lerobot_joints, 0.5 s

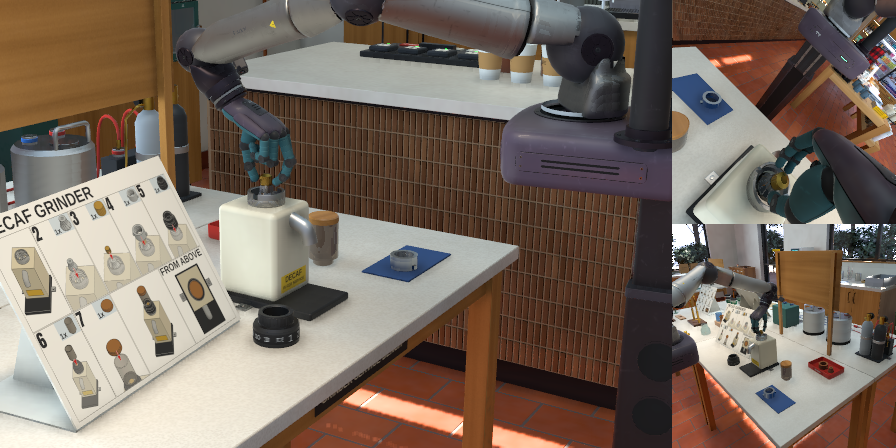R joints -29 76 -53 53 -135 -106 -16, 568 72 218, 0 0 -100, -100 -5 0, 29, tips 15 25 124, 23 69 125, 6 69 125, -10 40 66, -21 39 60. Torso joints 846. Base. Camera -216 1616 675, 37 -88 -30, -92 -39 1
{"j1.pos": -29.4, "j2.pos": 76.4, "j3.pos": -52.6, "j4.pos": 53.4, "j5.pos": -134.9, "j6.pos": -106.0, "j7.pos": -15.6, "grip.pos": 30, "thumb_x.pos": 15.2, "thumb_y.pos": 24.6, "thumb_z.pos": 124.2, "index_x.pos": 23.4, "index_y.pos": 68.6, "index_z.pos": 125.0, "middle_x.pos": 6.5, "middle_y.pos": 68.9, "middle_z.pos": 125.2, "ring_x.pos": -9.8, "ring_y.pos": 40.5, "ring_z.pos": 65.9, "little_x.pos": -21.4, "little_y.pos": 38.7, "little_z.pos": 59.8, "t1.pos": 845.8, "forward.pos": 0.0, "left.pos": 0.0, "turn_left.pos": 0.0}

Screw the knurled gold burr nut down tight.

{"j1.pos": -52.4, "j2.pos": 77.9, "j3.pos": -66.7, "j4.pos": 73.2, "j5.pos": -146.9, "j6.pos": -78.2, "j7.pos": -75.4, "grip.pos": 31, "thumb_x.pos": 15.3, "thumb_y.pos": 23.9, "thumb_z.pos": 124.3, "index_x.pos": 23.7, "index_y.pos": 69.0, "index_z.pos": 125.1, "middle_x.pos": 6.5, "middle_y.pos": 68.9, "middle_z.pos": 124.9, "ring_x.pos": -9.8, "ring_y.pos": 40.6, "ring_z.pos": 65.9, "little_x.pos": -20.8, "little_y.pos": 38.6, "little_z.pos": 59.8, "t1.pos": 846.0, "forward.pos": 0.0, "left.pos": -0.1, "turn_left.pos": 0.0}
